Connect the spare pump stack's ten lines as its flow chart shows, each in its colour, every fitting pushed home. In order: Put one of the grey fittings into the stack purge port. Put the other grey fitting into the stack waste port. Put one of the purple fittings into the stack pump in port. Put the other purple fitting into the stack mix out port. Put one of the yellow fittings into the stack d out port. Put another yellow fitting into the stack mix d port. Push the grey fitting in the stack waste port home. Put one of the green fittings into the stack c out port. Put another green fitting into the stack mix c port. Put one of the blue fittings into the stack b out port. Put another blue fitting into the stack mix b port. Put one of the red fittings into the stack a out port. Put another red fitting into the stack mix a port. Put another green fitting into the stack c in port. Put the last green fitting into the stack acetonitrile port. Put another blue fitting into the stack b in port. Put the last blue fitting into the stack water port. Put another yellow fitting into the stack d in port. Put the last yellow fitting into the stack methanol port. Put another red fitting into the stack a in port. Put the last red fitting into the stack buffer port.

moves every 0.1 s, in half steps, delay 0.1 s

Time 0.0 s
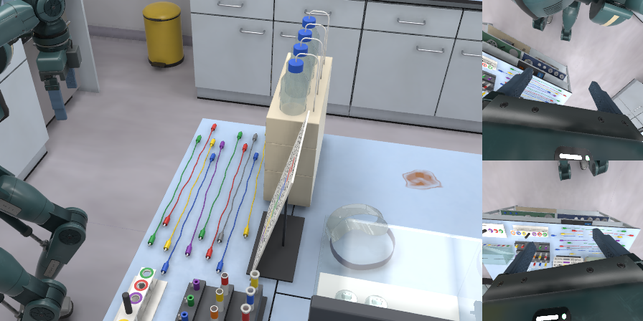C539 R412655491499600500495500600110e359617441 L375639574499600499494500600110e343611637

hold
B504501498
B513502491
B526503482
B539504474
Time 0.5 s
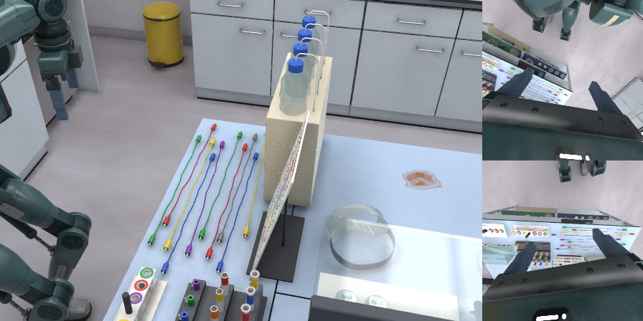C539 R414654490500600500496500600110e360617441 L378638573500600499496501600110e347611637

B549505468
B556506464
B560507460
B562507458
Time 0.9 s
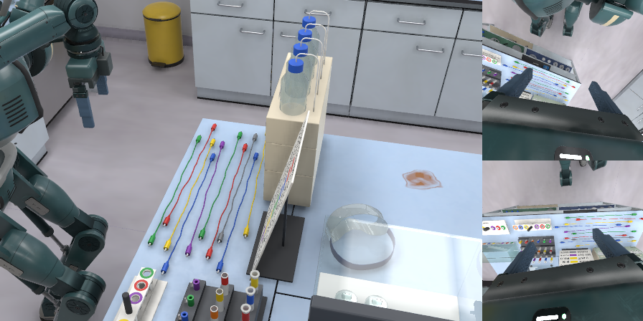C539 R431655483500600500507500600110e371617440 L404638570500600500506500600110e376611636

B559506460
B555506464
B547505468
B537504475
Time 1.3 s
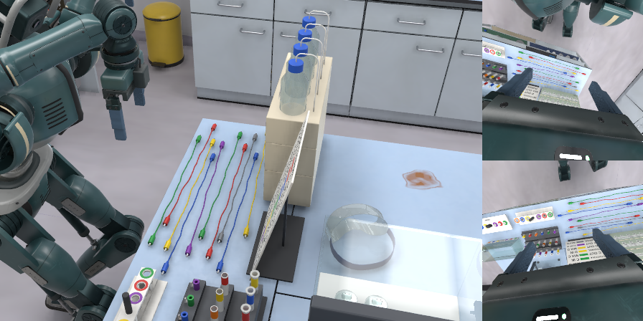C539 R450655473499600501518500598110e384617437 L433639562499600500518500598110e414611632

B526503483
B512502492
hold
hold
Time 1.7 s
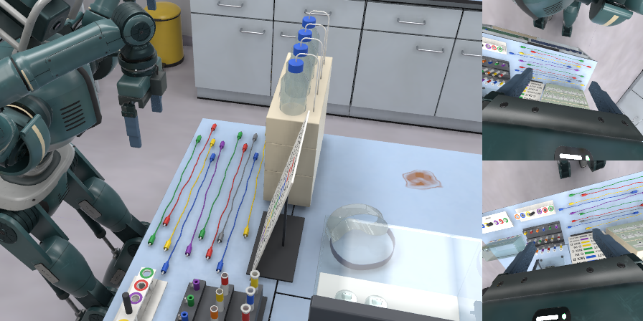C539 R456655469499600501523500597110e391617435 L444639558499600500522500598110e431611628

hold
hold
hold
hold
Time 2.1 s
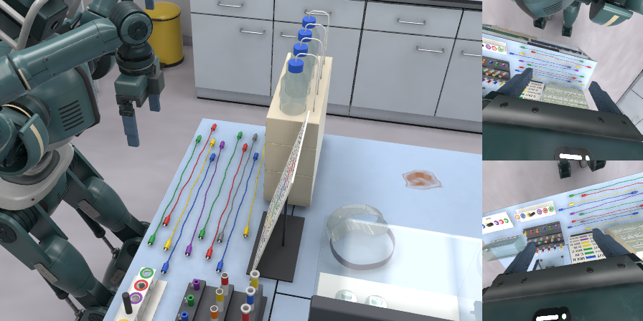C539 R455655469500600500523500597110e390617435 L443639558499600500522500598110e430611628

hold
R500506500 L500506500
R500518500e500518500 L500518500e500518500
R500534500e501536502 L500532500e499536498
R500544500e500544500 L500544500e500544500
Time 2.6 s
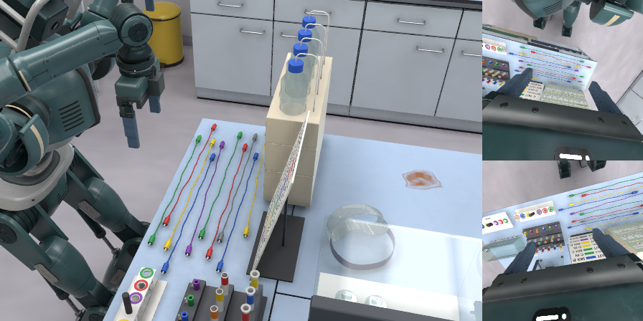C539 R455657469500600500523500597110e390619435 L443641558499600500522500598110e430613628

R500552500e500544496 L500554500e502544503
R500546500e501542497 L500546500e501542502
R500540500e500540500 L502540499e500540500
R500540500e500540500 L500540500e500540500
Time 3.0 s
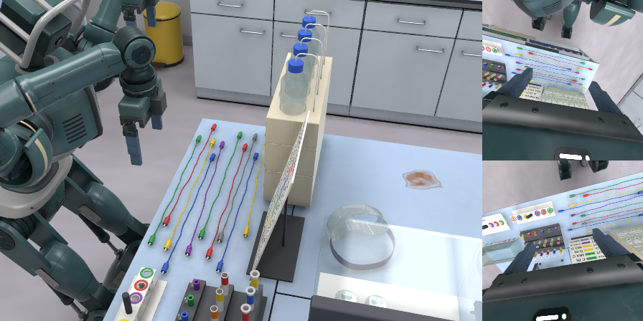C539 R455667469500600500523500597110e390629435 L443651558499600500522500598110e431622628

R500538500e500540500 L500538500e500540500
R500530500e500538504 L500530500e498538497
R500514500e500524504 L500514500e497524495
R500502500
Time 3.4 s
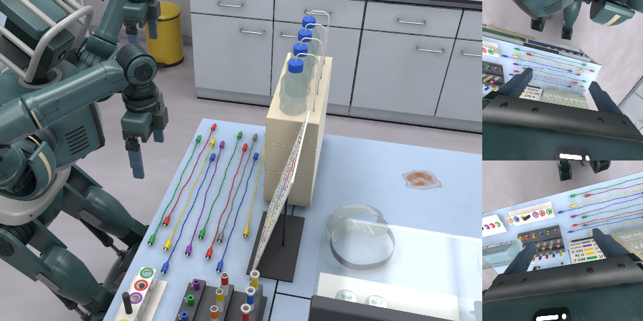C539 R455675469500600500523500597110e390638435 L443659558499600500522500598110e430631628

hold
hold
hold
R505508516498502497460e507504500 L511510510500498496460
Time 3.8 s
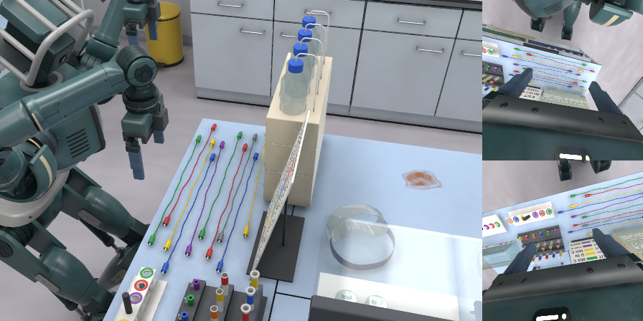C539 R455676469500600500523500597110e390638435 L443659558499600500522500598110e430632628

R513514535496506491460e514504503 L523520521499496491460
R520522556492508484460e522502508 L538530533500494486460
R525526572491510479460e528494518 L548538541500492481460
R530530583492512477460 L555544548498490478460e511538550
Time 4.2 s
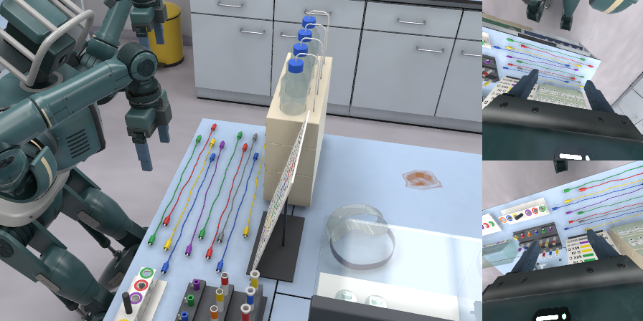C539 R459679478509600496527502596086e393639436 L449665564508600500518499598085e430635632

R531532589491512475460 L560548552498488475460e517550553
R531534592488514474460 L563548554498488475460
R531534592488514474460 L562548553499490477460
R532532594490514473465 L561548554501490476466
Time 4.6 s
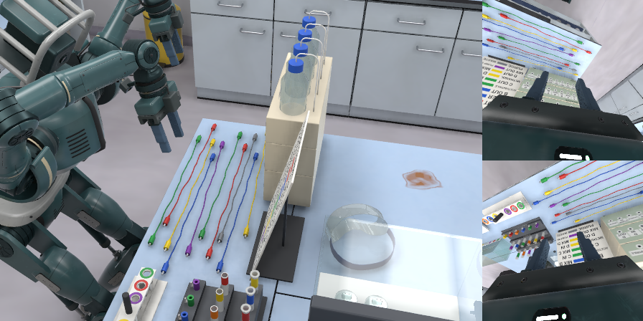C539 R465687498526595485538504593050e400633448 L462675575526597500509498600049e433644644

R532532591490514473500 L561548554500488474500
R531532589490512473500e540488596 L561546554498488475500e490552544
R531532592490512473500 L562548555498490475500e488554544
R528528584492512477500 L561546554499490477500e496562538
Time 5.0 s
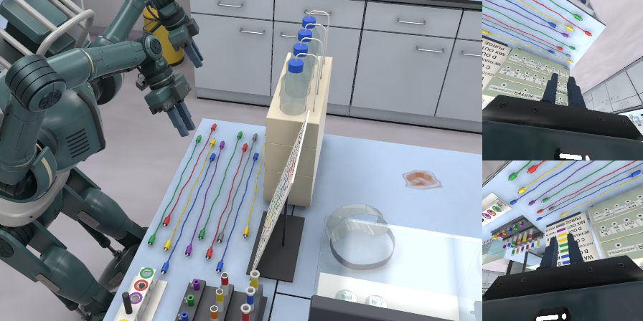C539 R472694518542587474547503588019e408628468 L476686587543590502500498600020e432656654

R524526575491512479500 L558544553499488477500e501570535
R521522558494508483500 L556542550499490477500
R514514541496506486500e517512549 L551538546500490478500
R507506522e514510522 L539528534501492483500
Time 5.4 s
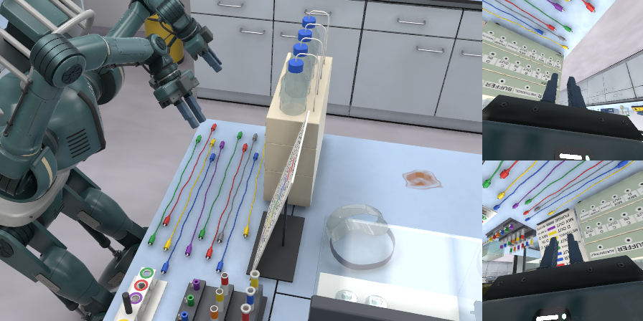C539 R477699533552578465554501584019e412629490 L489696599558581505492499600020e431670662

Re506504506 L528520525500494488500
L515510512500498493500
hold
L500500500
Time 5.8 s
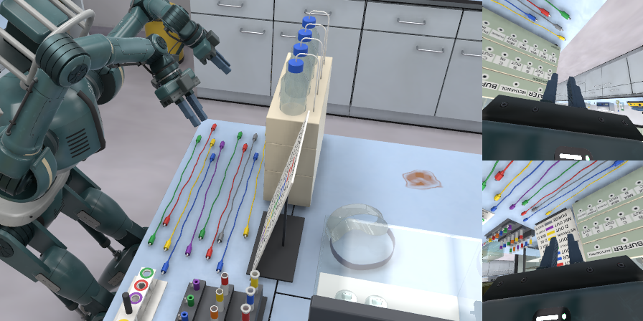C539 R478699535553577465555500583019e414630493 L494699603564577507489500599020e429677665

hold
L500500500500498500500
R501504490499506498500 L503504498500494500500
R503510479499514498500 L508510497500488500500
R507516467497522499500e518512495 L512516497501478497500
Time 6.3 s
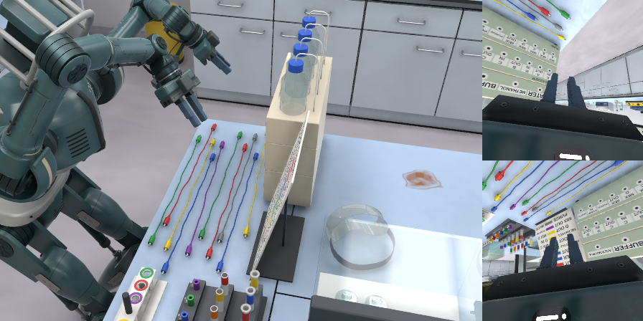C539 R478700534553577464557500582019e414630493 L494700603564576509487500599020e429676665

R509520459497528499500e528520489 L517520496501472497500
R509524451499532498500 L518526495502468499500
R509526447499534498500 L518526495502466499500
R509526447497536499500 L517526494502464499500
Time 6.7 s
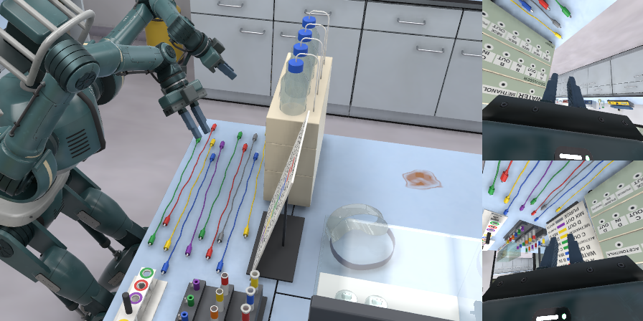C539 R480704525545576452572501569019e418633492 L498704602562576522467499594020e436670660

R509528447497536499500e529522493 L519526493501464497500
R509528447497536499500e537528483 L519528493501464497500
R509526447497536499500 L517528494502466499500
R507526448497536499500e527526487 L517528494502466499500
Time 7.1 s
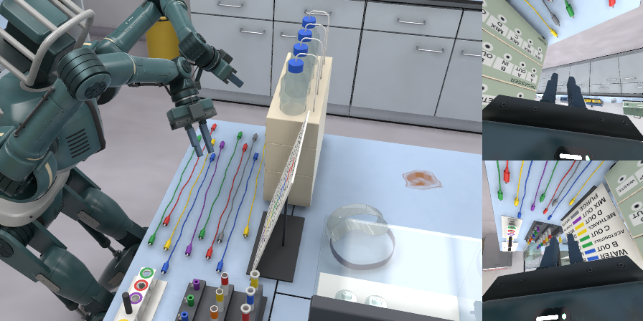C539 R481710513530574440588501547019e424638491 L502710601554574539442499582020e445664650

R507528448497536499500e533532477 L517526494501464497500
R509528447497536499500e531534478 L517526494501464497500
R508528450496534498500 L516528492503464498500e536496448
R506530453496534498500 L515530493502466499500e533498448
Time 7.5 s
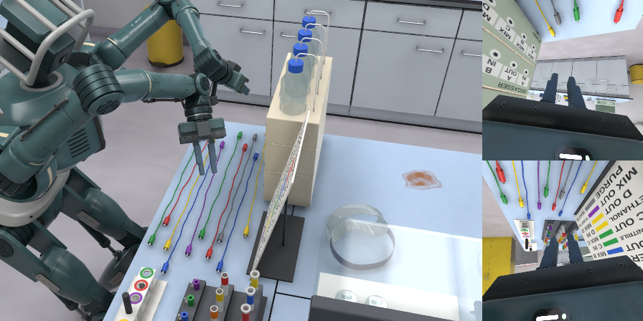C539 R483716502513573433598502521019e431645487 L506716599542573553422499563020e454662639

R509536459499532498500 L516534492501468497500e532508453
R510546467499528498500e530542491 L517546494501472497500
R513556475499524498500e538556485 L516558495502476499500
R515568486497520499500e538564492 L515568497502480499500
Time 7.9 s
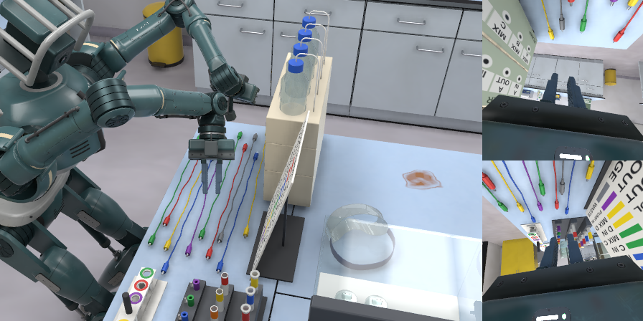C539 R485725492497572430600501496019e437652485 L509724597529572563409500542020e462664628

R515576493497516499500e535570499 L517574496500482500500
R515576497500514500500e532572498 L515574497500486500500
R514570496500514500500 L512568497502488499500
R511554498499510498500 L511554498501490497500
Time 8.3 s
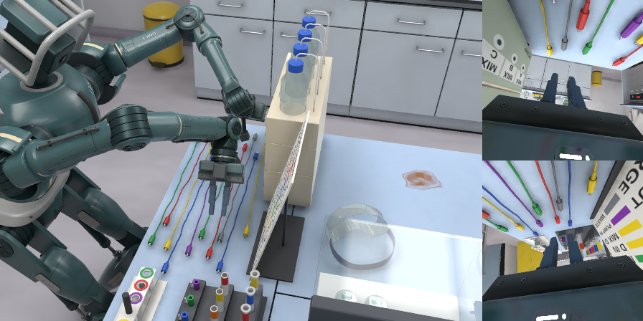C539 R488740490487571431598500482019e445667484 L513740597519571568404499528020e468672621

R507538500499506498500e510538501 L506538498499492498500
R503518501 L503518498
R502506499
L500500500
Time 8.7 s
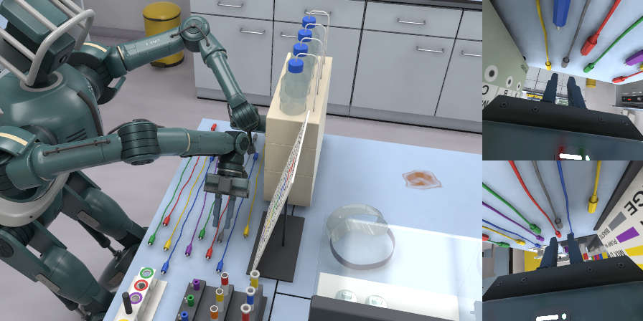C539 R490749490483570431597500476019e448676485 L514749596515571569402500522020e471678617

hold
hold
L500498500
hold
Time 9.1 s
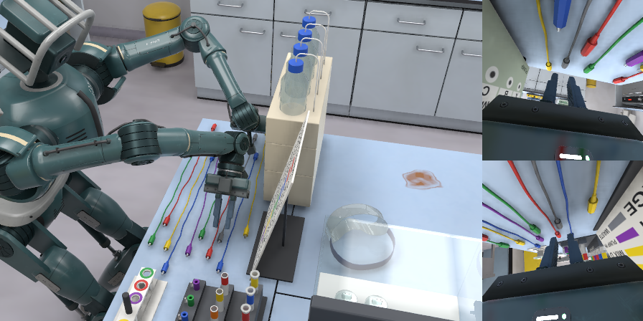C539 R490749490484570431597500477019e448676485 L514749596516571569402500522020e471678617

L500498500
hold
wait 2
R498514501 L499514498
R498528501503502501500 L498530497
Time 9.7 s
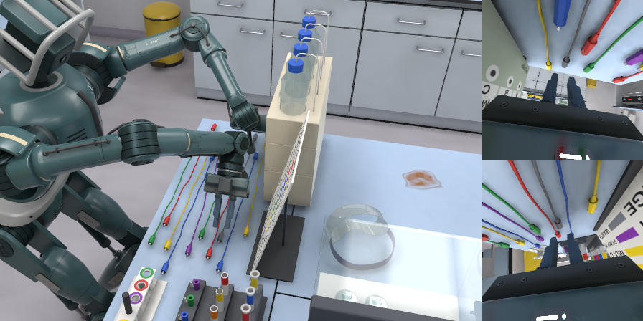C539 R490750490484570431597500477019e448676485 L514749596516571569402500522020e471678617

R498532501 L501536497
R500526500e504522495 L502532499
R503518501e506526494 L500526500
R506514498e504522495 L498520501
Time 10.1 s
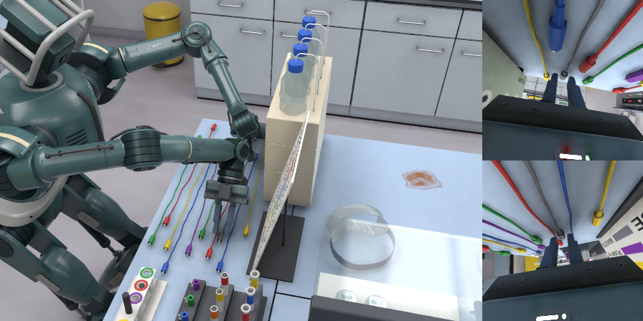C539 R489756490483571432597500476019e448680484 L514756596516571569402500522020e472681615

R503514498 L500510500
R500514500 L500506500
hold
R500510500
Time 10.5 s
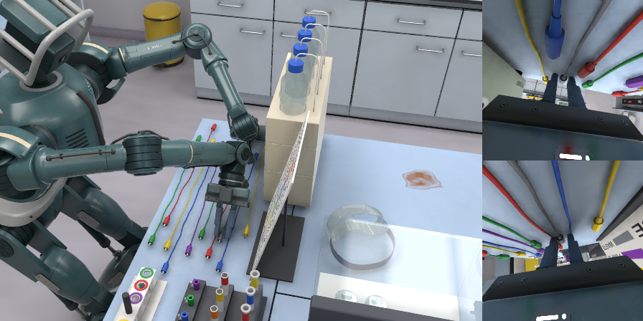C539 R490758490483571431597500476020e449684484 L514757596516571569402501522020e472682615

hold
hold
hold
R499504503 L500502500
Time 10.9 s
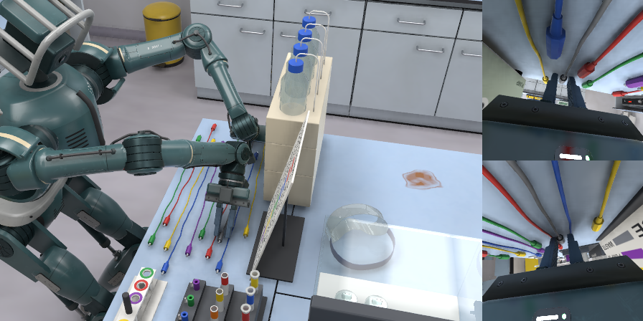C539 R490758490483571431597500476020e449684484 L514757596516571569402501522020e472682615

R500500504501500502496 L500500500501500502496
R500502504
R499504503 L500502500
R499504503
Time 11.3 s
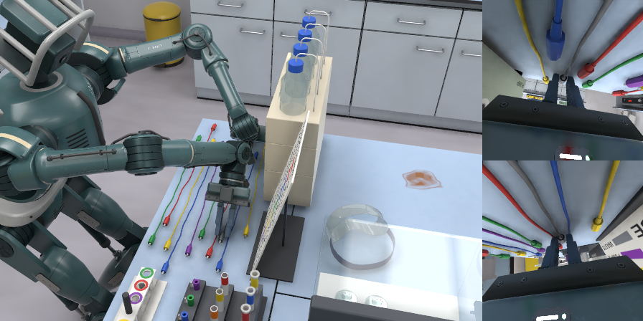C539 R490757490483571431597500476016e449684484 L514757596516570569402500522016e472682615

R499504503502500499484 L498504501498500501484
hold
hold
hold
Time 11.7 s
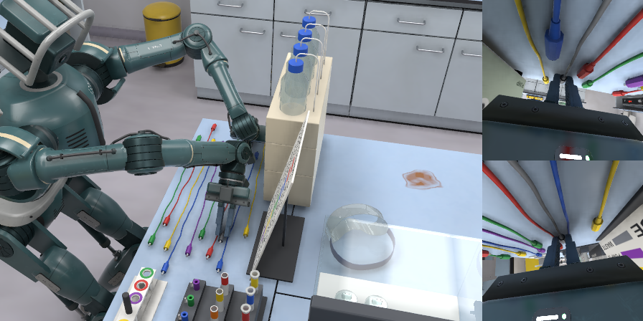C539 R490757490483571432597500476012e449684484 L514757596516571569403500522012e472682615

hold
hold
R501492502 L500490500
R502478506 L498476497
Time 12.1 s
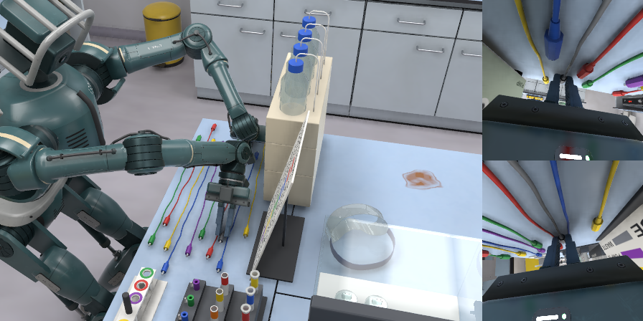C539 R490757490483571432597500476012e449684484 L514757596516571569403500522012e472682615

R500458507500498500500 L498458494499502498500
R499446506500496500500 L497448495499504498500
R495446508502490496500 L494444494497510499500
R493448512503484493500 L491448494495516496500
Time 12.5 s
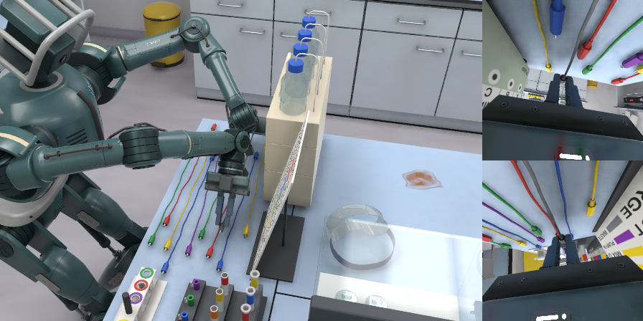C539 R490748492485572432598500478012e448678484 L514748595518571568403500525012e471678617

R491456513505476492500 L487456491492524495500
R489464516505470492500 L485464491491530494500
R487468518506468491500 L482470490490532495500
R486470519507468488500 L482472490490532495500
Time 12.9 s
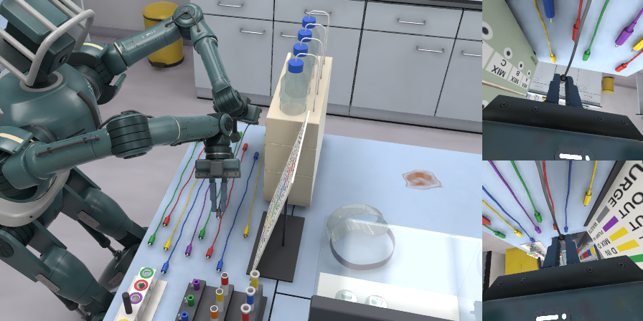C539 R488739495503574433600494498012e444667479 L511739593533574559410506543012e466671625

R487470520507468488500 L482470490488532493500
R487472520506468491500 L481472489488534493500
R488472522506466491500 L481472486488534493500
R491474523507466488500 L483474485490534492500e464492544
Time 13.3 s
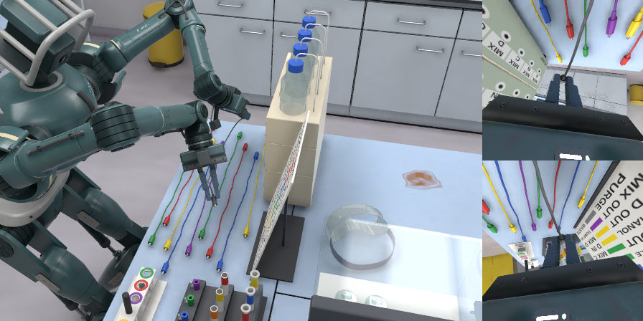C539 R485732500525577441596485522012e439658474 L506732591550576541425515564012e459668636

R496480524507468488500 L486480483491532494500
R500486526507466488500 L489486479490532495500
R506494532506466491500 L493492474490534495500
R512498533506468491500e492490491 L495496470488534493500
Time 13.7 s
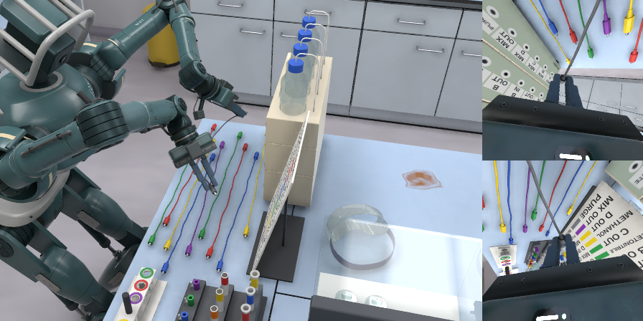C539 R484728505546576454586475545012e435652469 L504728586562576521444524579012e452668645

R514500534507468488500 L497500466488532493500
R513502535507466488500 L497502466488532493500
R513502535507466488500 L496502467490534495500
R513502535507466488500 L496500467490534495500
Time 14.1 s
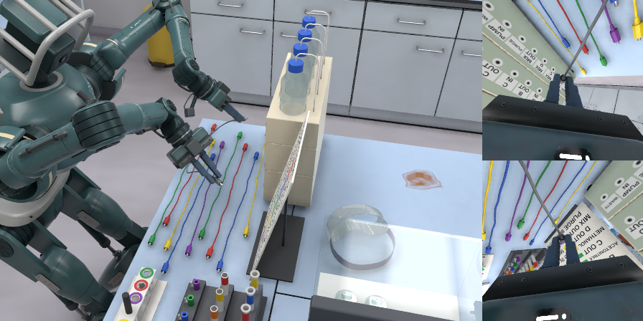C539 R487728513562574472569466564012e433651466 L503728579568573498467534588012e448672651

R511502536508466490500 L496500467488534493500
R513502535508466490500 L496502467488534493500
R517504534505468490500 L498504468488532493500
R522508531505470490500 L507508467491530494500
